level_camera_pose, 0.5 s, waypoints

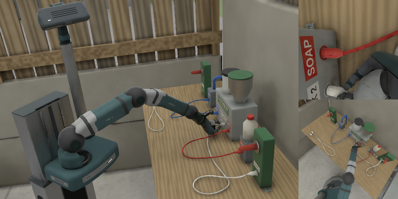R 302 908 1526, 72 21 66, 2 95 -32, 0, tips 15 36 124, 16 59 126, 6 44 67. Base. Camera 1780, -5 42 91, 99 11 0
R576727632572521566502595468000t500500500i500500500m500500500 B500500500

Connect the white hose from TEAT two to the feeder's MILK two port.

R579725632573519566503595469000t505539479i509460476m500500496
